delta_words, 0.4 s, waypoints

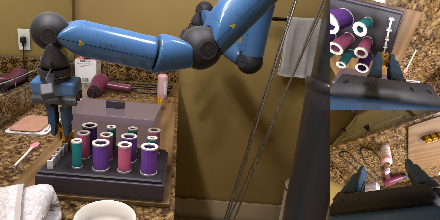R 82 203 1483, -39 92 6, -16 0 -99, 94. L -222 275 711, 1 98 17, -100 0 6, 18. Base. Camera 399, 2 29 96, 100 -6 0

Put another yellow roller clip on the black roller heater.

R right 0 L right 2 down 9 away 1 tipaway 0 close 8 B500500500
